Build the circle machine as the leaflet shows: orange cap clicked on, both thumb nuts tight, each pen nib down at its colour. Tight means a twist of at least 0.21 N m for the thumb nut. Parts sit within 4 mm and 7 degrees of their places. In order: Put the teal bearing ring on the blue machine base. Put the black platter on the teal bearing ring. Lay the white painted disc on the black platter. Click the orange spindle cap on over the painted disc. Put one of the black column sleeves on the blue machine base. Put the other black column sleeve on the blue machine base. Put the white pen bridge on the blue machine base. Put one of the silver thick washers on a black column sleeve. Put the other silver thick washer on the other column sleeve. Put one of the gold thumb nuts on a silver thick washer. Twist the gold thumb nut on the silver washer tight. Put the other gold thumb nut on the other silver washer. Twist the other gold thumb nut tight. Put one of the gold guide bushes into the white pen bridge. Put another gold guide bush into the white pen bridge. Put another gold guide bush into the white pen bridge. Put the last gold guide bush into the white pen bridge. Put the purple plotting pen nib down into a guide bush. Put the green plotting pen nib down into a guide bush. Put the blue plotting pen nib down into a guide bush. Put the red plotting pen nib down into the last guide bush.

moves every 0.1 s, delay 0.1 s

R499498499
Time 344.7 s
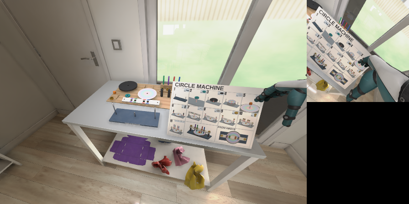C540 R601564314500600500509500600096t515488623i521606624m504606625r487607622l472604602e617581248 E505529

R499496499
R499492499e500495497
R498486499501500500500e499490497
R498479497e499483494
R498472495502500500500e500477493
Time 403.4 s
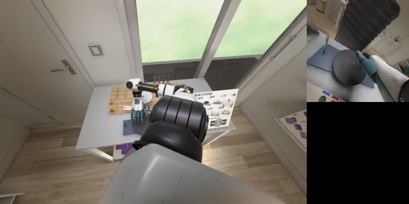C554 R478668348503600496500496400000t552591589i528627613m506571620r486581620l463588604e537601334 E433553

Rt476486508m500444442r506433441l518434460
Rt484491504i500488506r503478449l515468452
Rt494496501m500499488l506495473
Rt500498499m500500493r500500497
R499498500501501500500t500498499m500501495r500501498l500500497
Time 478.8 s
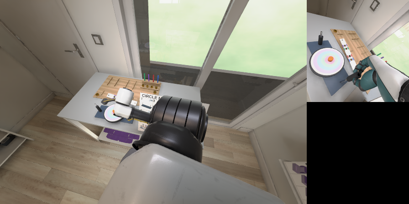C554 R455643351500600500471500596012t515532624i524559625m506559625r490543556l478542551e532627302 E433553

R499505499t502521493
hold
hold
hold
R499510498
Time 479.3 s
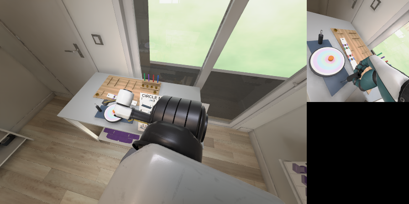C554 R455645351500600500471500596012t515532624i523559625m506559625r490543556l478542551e533627301 E433553

R499521498
R500530498
R500530499
R500531498
R499531498
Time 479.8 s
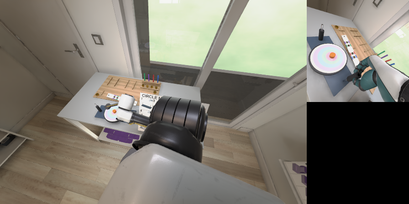C554 R456658350500600500471500596012t515532624i523559625m506559625r490543556l478542551e534629294 E433553

R499530498
R499526499
R500518499
R500511499
R499504499
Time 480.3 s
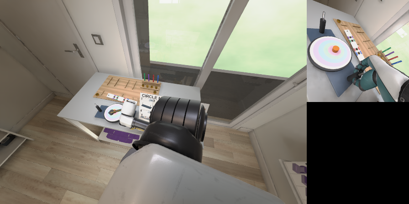C554 R456669350500600500471500596012t515532624i523559625m506560625r490543556l478542551e534630290 E433553

hold
hold
hold
R499498499t501510497i499493498m500496499
R499495499t501500500i500499500m500499500
R499486499t500498500i500502500m500502500
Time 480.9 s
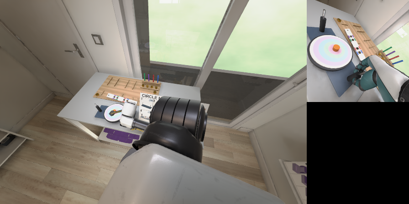C554 R456670350500600500471500596013t515532624i524560626m506560625r490543556l478542551e534630289 E433553

R499476499t500496500i499504500m500504500
R499467499t500490500i500512500m500511500r500499502l500499501
R498463500500501500500t500488500i500515499m500515500r500500504l501498505
R492461502501504500500t500492500i500510499m500510500r500499504l500499504
R485463505501507500500r501497504l501498504
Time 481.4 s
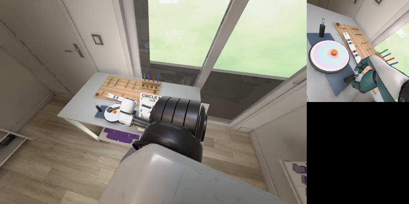C554 R455657350499600500472500596038t515520624i523573625m506573625r490542559l478540553e532629294 E433553

R473475511503511500500r500498504l501499504
R464490519504515500500i500499500r500499505l501499504
R459504528505517500500l500501503
R462511536506517500500l500500501
R469517543507517500500r500500501l500500501
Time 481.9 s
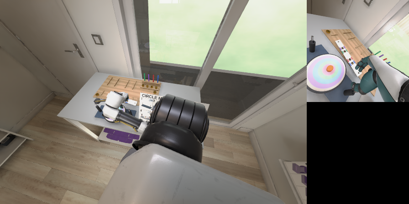C554 R441650359500600506493494600041t515519624i523574625m506575625r490540565l479539559e506631295 E433553

R477521546507517500500
R484526548506517499500
R490530547505517499500
R495533543505516499500
R498535537504514500500
